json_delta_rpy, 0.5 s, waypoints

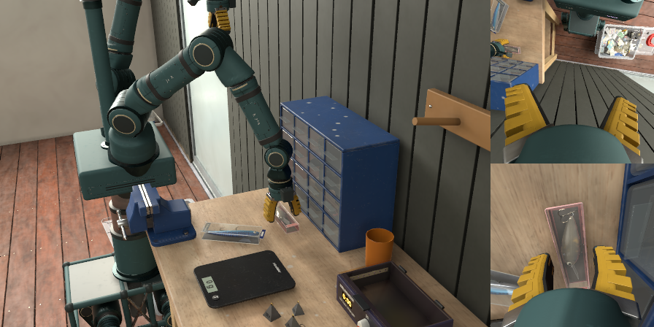R 427 -488 24, 5 0 -100, 100 1 5, 57. L 387 -72 490, 0 0 -100, 0 100 0, 87. Camera -93 -1749 823, 28 86 -42, 94 -33 -4

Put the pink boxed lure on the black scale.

{"right": {"position": {"x": -0.5, "y": 0.1, "z": -6.2}, "rotation": {"roll": -0.1, "pitch": -0.1, "yaw": 0.0}, "grip": 0.19}, "left": {"position": {"x": -0.6, "y": 0.3, "z": 0.2}}}
